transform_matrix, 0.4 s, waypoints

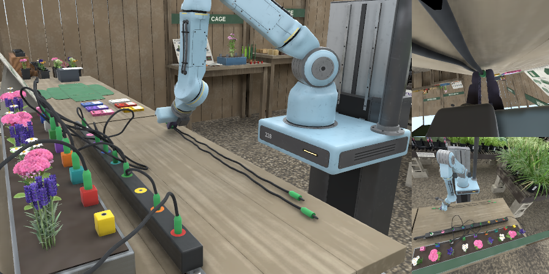R 406 -279 22, 0 -69 -72, 100 -1 1, 10. Base. Camera 886 800 352, -47 -83 -30, -87 49 0
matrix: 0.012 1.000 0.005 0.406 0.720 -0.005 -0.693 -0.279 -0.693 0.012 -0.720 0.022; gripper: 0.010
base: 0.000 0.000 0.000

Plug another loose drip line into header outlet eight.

matrix: 0.384 0.923 0.037 0.431 0.774 -0.300 -0.557 -0.274 -0.503 0.243 -0.830 0.115; gripper: 0.001
